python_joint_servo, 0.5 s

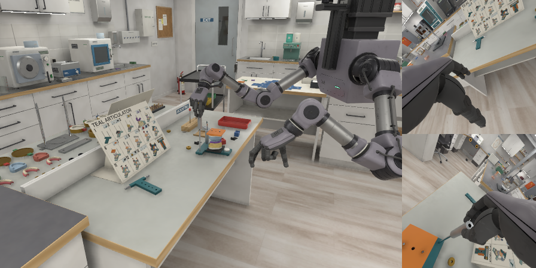R joints 49 0 76 33 -99 -48, 662 -167 229, 6 3 -100, 49 87 6, 13, tips 15 32 124, 22 60 125, 5 61 125, -12 43 56, -28 40 50. L joints 7 40 129 40 -89 16, 470 361 214, 0 0 -100, -98 17 0, 96, tips 15 10 124, 26 -103 125, 5 -104 125, -11 -40 66, -27 -37 59. Torso joints 733. Base. Camera 776 1158 650, -8 -93 -37, -100 9 0
right.servo_j([0.862, -0.007, 1.320, 0.583, -1.726, -0.835])
right.gripper.move(0.013)
right.move_thumb(0.015, 0.032, 0.124)
right.move_index(0.022, 0.060, 0.125)
right.move_middle(0.005, 0.061, 0.125)
right.move_ring(-0.012, 0.043, 0.056)
right.move_little(-0.028, 0.040, 0.050)
left.servo_j([0.123, 0.705, 2.244, 0.694, -1.552, 0.276])
left.gripper.move(0.096)
left.move_thumb(0.015, 0.010, 0.124)
left.move_index(0.026, -0.103, 0.125)
left.move_middle(0.005, -0.104, 0.125)
left.move_ring(-0.011, -0.040, 0.066)
left.move_little(-0.027, -0.037, 0.059)
torso.move(0.733)
base.move(0.000, 0.000, 0.000)

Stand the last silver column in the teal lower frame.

right.servo_j([0.832, -0.012, 1.290, 0.566, -1.682, -0.867])
right.gripper.move(0.000)
right.move_thumb(0.015, 0.044, 0.120)
right.move_index(0.022, 0.055, 0.123)
right.move_middle(0.005, 0.052, 0.122)
left.servo_j([0.122, 0.707, 2.244, 0.696, -1.551, 0.277])
left.move_middle(0.005, -0.105, 0.125)
left.move_little(-0.027, -0.038, 0.059)
